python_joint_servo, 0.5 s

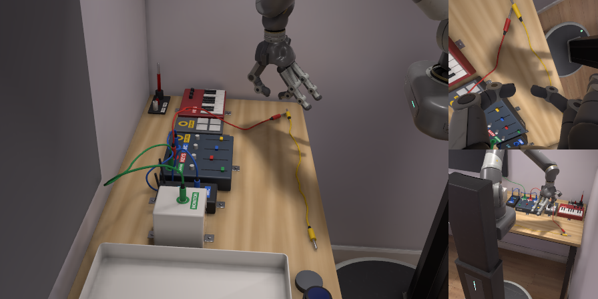R joints -27 50 -56 115 -113 -59 -22, 497 -157 953, -9 -2 -100, -93 36 7, 27, tips 0 -26 158, 30 124 157, 0 24 160, -30 119 162. Torso joints 850. Base. Camera 436 1126 1564, 13 -83 -54, -98 -18 4
arm.servo_j([-0.466, 0.867, -0.984, 2.006, -1.975, -1.034, -0.381])
arm.gripper.move(0.027)
arm.move_thumb(0.000, -0.026, 0.158)
arm.move_index(0.030, 0.124, 0.157)
arm.move_middle(0.000, 0.024, 0.160)
arm.move_ring(-0.030, 0.119, 0.162)
torso.move(0.850)
base.move(0.000, 0.000, 0.000)

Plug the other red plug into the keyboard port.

arm.servo_j([-0.150, 1.014, -0.891, 1.864, -1.841, -1.036, -0.371])
arm.move_thumb(0.000, -0.027, 0.158)
arm.move_ring(-0.030, 0.124, 0.157)
